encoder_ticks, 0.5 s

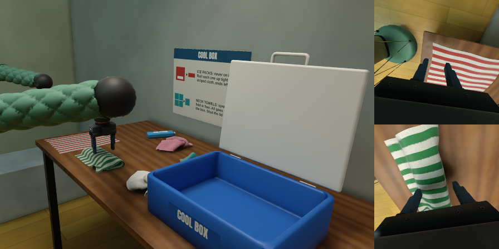R joints 112 57 -118 126 -86 76 -15, 620 -254 53, 0 0 -100, 99 -16 0, 77. L joints 103 54 -99 132 97 -86 -21, 564 176 112, 0 0 -100, 99 -16 0, 41. Torso joints 531. Camera -76 -1317 525, 74 61 -27, 64 -77 3
3324,2697,707,3480,1070,2908,1873,77,3225,2657,919,3552,3147,1072,1806,41,531

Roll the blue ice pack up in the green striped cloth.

3302,2691,685,3479,1037,2879,1883,77,3224,2657,919,3552,3146,1072,1806,41,532
